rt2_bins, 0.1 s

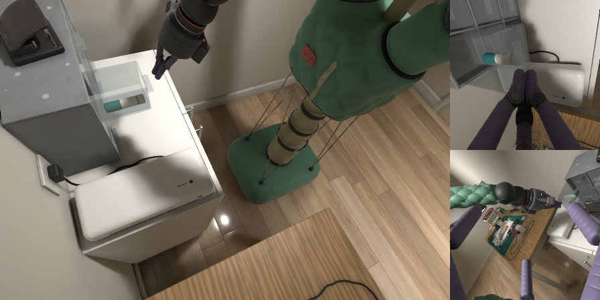R 443 -282 515, 67 74 -7, 71 -67 -23, 102. L 675 -44 293, 45 -11 -89, -86 -31 -40, 2. Camera 774 385 767, -30 -35 -89, -90 42 14

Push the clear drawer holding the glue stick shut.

0 128 128 128 128 128 128 0 128 128 127 128 128 128 254
